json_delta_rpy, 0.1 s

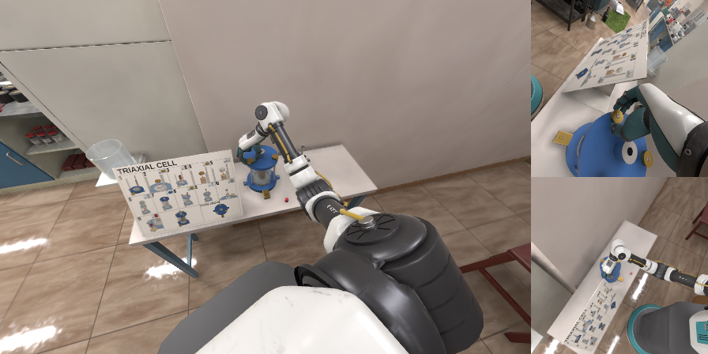R 522 -304 191, -1 0 -100, 47 88 -1, 24, tips 15 27 124, 23 66 126, 6 66 126, -10 40 65, -22 39 59. Base. Head -35 50. Camera 58 -50 714, 52 -37 -77, -58 -81 0

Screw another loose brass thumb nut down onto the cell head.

{"arm": {"position": {"x": -0.1, "y": -0.2, "z": -0.5}, "rotation": {"roll": -0.1, "pitch": 0.2, "yaw": -10.7}, "grip": 0.06, "thumb": {"thumb_x": 0.7, "thumb_y": 9.6, "thumb_z": -2.9}, "index": {"index_x": -0.5, "index_y": -5.5, "index_z": -1.0}, "middle": {"middle_x": 0.0, "middle_y": -4.9, "middle_z": -1.6}, "ring": {"ring_x": 0.1, "ring_y": -0.1, "ring_z": -1.7}, "little": {"little_x": 0.8, "little_y": 0.0, "little_z": -2.4}}}
